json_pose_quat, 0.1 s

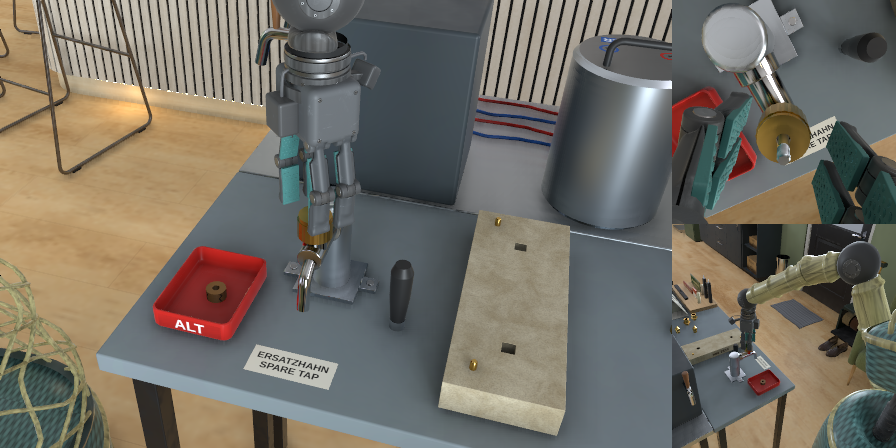R 722 -61 173, 0 -1 -100, 66 -75 1, 56. Camera 858 -672 595, -15 80 -59, 98 20 3
{"arm": {"position": [0.722, -0.061, 0.173], "rotation": [0.003, 0.936, 0.353, 0.001], "gripper": 0.056}}

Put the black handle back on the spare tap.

{"arm": {"position": [0.724, -0.060, 0.203], "rotation": [0.003, 0.839, 0.543, 0.001]}}
